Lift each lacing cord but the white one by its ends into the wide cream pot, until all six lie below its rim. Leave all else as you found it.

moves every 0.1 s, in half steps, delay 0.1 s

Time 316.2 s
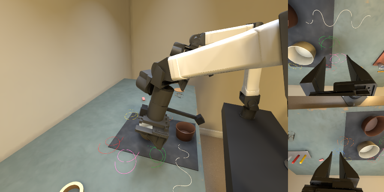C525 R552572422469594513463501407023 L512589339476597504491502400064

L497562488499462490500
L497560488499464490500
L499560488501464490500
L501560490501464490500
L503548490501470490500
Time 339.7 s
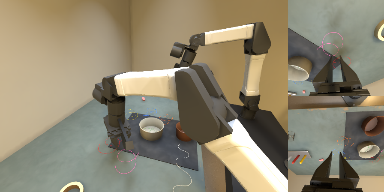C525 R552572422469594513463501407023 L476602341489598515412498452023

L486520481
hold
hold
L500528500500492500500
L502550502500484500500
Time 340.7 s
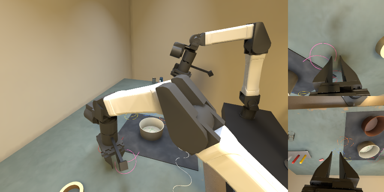C525 R552572422469594513463501407023 L472616336490599512416498445023

L503530494
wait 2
L506524495498500498486
L505520493
L507518493
hold
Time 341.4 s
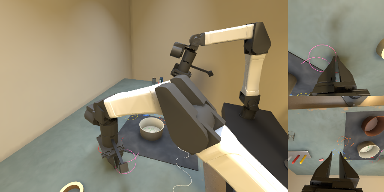C525 R552572422469594513463501407023 L472616335490599512416498445008

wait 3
L508518495498498496503
L508518495498498496503
L508518495498500496495
hold
hold
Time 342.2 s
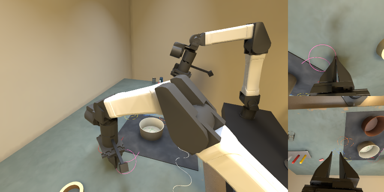C525 R552572422469594513463501407023 L472617336490599512416498445002

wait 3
L506484495504500502500
L506448497511500505500
L504414498515500508500
L494392503520500514500
L495382511524500518500
L506382519526502519500
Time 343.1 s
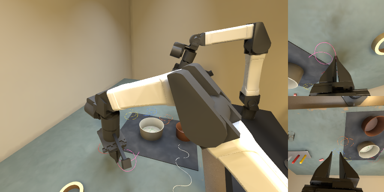C525 R552572422469594513463501407023 L474605335486597519417499445002

L521386530528502519500
L532396539528502517500
L544402554528502515500
L549406561528504515500
L551410563528504517500
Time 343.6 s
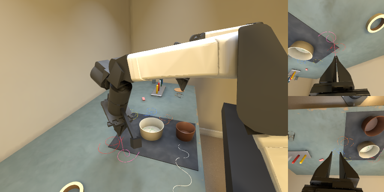C525 R552572422469594513463501407023 L477582341474589538416498445002

L553410563528502517500
L553412563528502517500
L551412565528502517500
L553412563528500517500
L552410559528500517500
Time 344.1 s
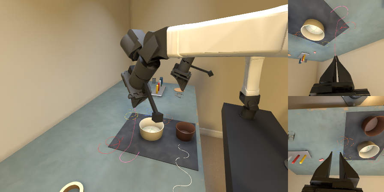C525 R552572422469594513463501407023 L490559359463572559415499447002

L548408557526502517500
L542406556526502517500
L538400552528500517500
L533390547532500519500
L526376537532500519500
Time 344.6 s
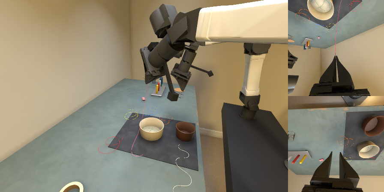C525 R552572422469594513463501407023 L501541373456554572414500448002

L519374526532502519500
L509404513524500514500
hold
L504472500
hold
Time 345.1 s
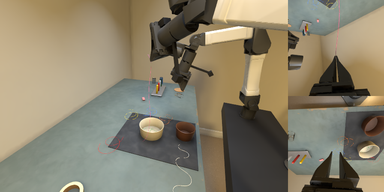C525 R552572422469594513463501407023 L505522378452537580414500449002

hold
hold
hold
L506446497509500505500
L506410497511500507500
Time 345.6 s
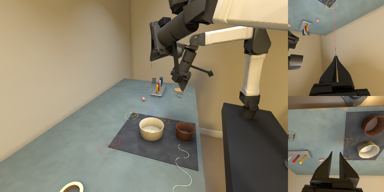C525 R552572422469594513463501407023 L505522378452536580414500449002

L506390499513500509500
L507412505509500505500
L512490519493502495500
L515564533478504486500
L515612533468506481500
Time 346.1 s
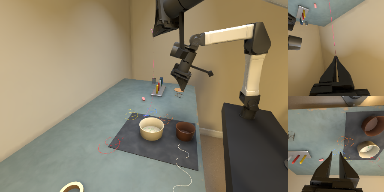C525 R552572422469594513463501407023 L507501379451527583414500450002

L511616525468504483500
L508610515472502485500
L505612508474502487500
L503622506474500487500
L503628508474500485500
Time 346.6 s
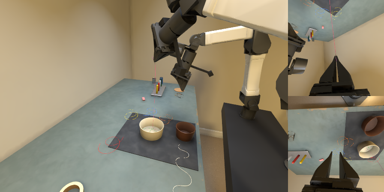C525 R552572422469594513463501407023 L509527383459551575412500452002

L501628506474500485500
L498628504474500485500
L500626502474500485500
L500624502474500487500
L500624502476500486500
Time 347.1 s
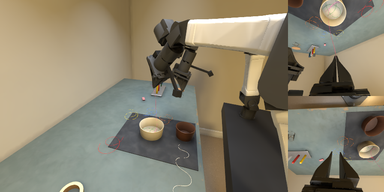C525 R552572422469594513463501407023 L509555384466570563412500452002

L498626500476500484500
L500626500474500485500
L500626498474500485500
L498624498474500485500
L496620500474498487500
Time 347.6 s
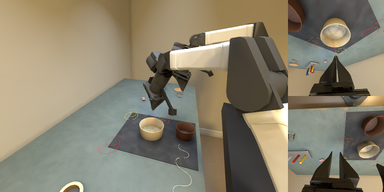C525 R552572422469594513463501407023 L509583384475584547412500453002

L496616500476498486500
L498608498479498488500
L500574496485500492500
L498538496491498495500
hold
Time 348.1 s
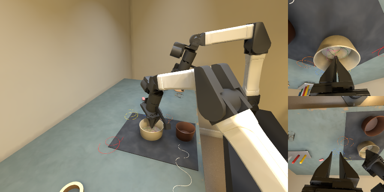C525 R552572422469594513463501407023 L509608385483593532412500453002

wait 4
L500500500500500500500
hold
hold
hold
L500500500
hold
hold
hold
L500500500
hold
hold
hold
L500500500500500500521
hold
hold
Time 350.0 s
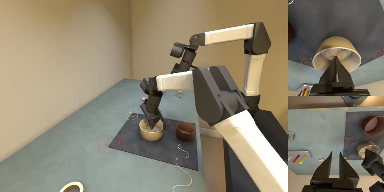C525 R552572422469594513463501407023 L509608385483593531412500453002

hold
hold
L500482498
L498454496502498500500
L498426498504500504500
L496404502509500505500
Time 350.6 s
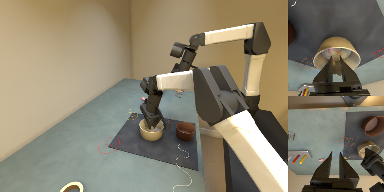C525 R552572422469594513463501407023 L509607384484594530412500453023

L494414503511498505500
L497440506
hold
L496478502
L496480500
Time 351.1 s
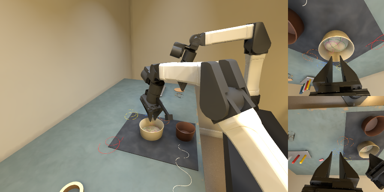C525 R552572422469594513463501407023 L509595384482593533412500453023

L469486489506500503500
L431494473511502507500
L403500456513500507500
L396504447513500507500
L398504448515502506500
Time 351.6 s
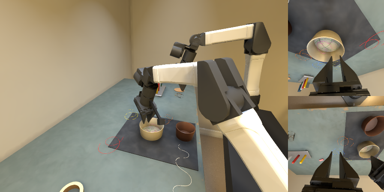C525 R552572422469594513463501407023 L499597379480591537412500453023

L402502452515504506500
L399502454515504508500
L397502458513502509500
L397514457513502507500
L395530455511502505500
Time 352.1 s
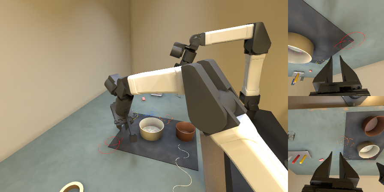C525 R552572422469594513463501407023 L473598368475585547411499454023

L398544452510502503500
L407550453510502503500
L434540467508502503500
L468522485
L487508495
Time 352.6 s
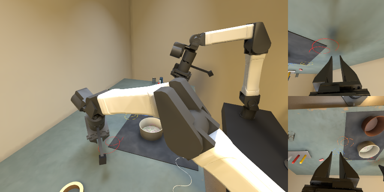C525 R552572422469594513463501407023 L452605358472580554411499455023

hold
hold
L495520511500496498500
L494540517496488496500
L497550512494486497500
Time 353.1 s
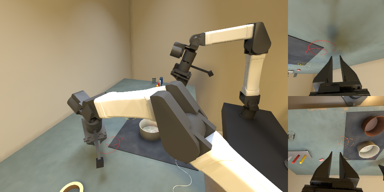C525 R552572422469594513463501407023 L450608357471579554412500453023

L507546505
L508536503
L510534501
L510534499
L510532499
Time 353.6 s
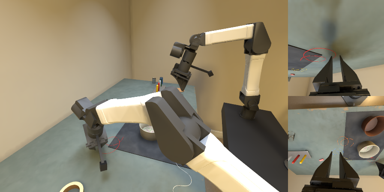C525 R552572422469594513463501407023 L449614358469580551414499449023

L510530499
L510534499
hold
L510534499
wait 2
L508530499498500496483
L508528499
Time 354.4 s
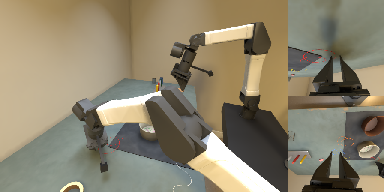C525 R552572422469594513463501407023 L450615358469580551414499449023

hold
hold
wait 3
L508490501504500500500
L506452501513500505500
L506416503517502506500
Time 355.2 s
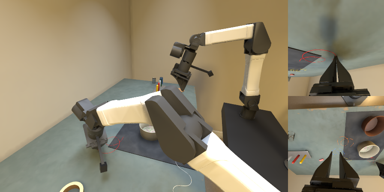C525 R552572422469594513463501407023 L449614358467579552414499449001

L499384508519502512500
L499364510520500514500
L513360511520498514500
L532372517517498512500
L550390521515498508500
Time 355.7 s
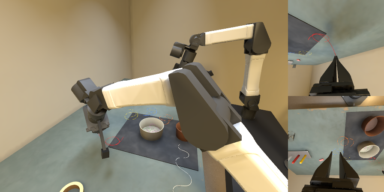C525 R552572422469594513463501407023 L452590360463569562414499449001

L570404531515500506500
L578412536515502506500
L578414534513500509500
L574412532513498511500
L572410531515498510500
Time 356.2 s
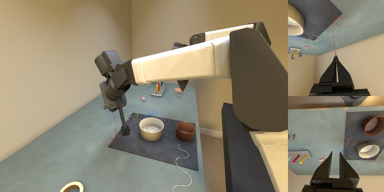C525 R552572422469594513463501407023 L469569367459560569414500449001

L572410531515500510500
L576412532515500510500
L578414532515500508500
L576416530515498508500
L573414529513498509500
